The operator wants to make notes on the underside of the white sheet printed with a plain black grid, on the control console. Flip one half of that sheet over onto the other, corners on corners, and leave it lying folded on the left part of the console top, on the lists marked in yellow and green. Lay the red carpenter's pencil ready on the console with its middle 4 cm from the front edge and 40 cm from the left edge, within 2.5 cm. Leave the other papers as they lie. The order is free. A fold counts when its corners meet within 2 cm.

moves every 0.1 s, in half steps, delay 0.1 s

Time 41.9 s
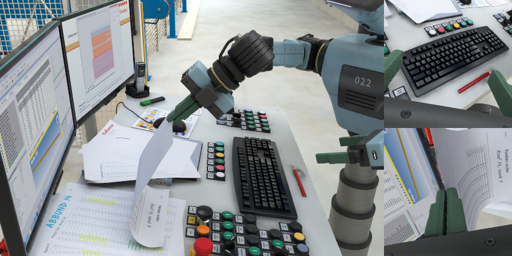C525 R487585438426567505567574496001e542568506 L576605441432540561568506573110e684608399

R500526500e504530499 L500526500e499532498
R500514500e505520497 L500514500e497522497
L500504500
hold
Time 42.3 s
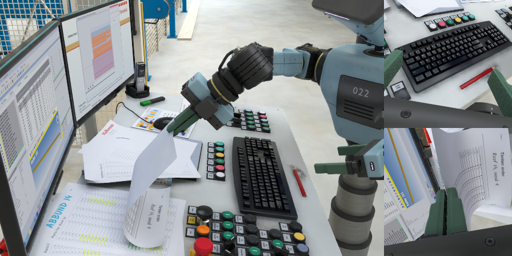C525 R487590438426567505567574496001e543572506 L576609441432540561568506573110e684612399

hold
hold
hold
hold
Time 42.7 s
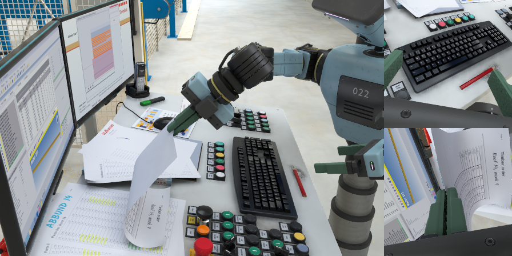C525 R487590438426567505567574496001e543572506 L576609441432540561568506573110e684612399

R503480503500496500500
R505458504500494500500
R509440505500492500500
R509436505500490500500
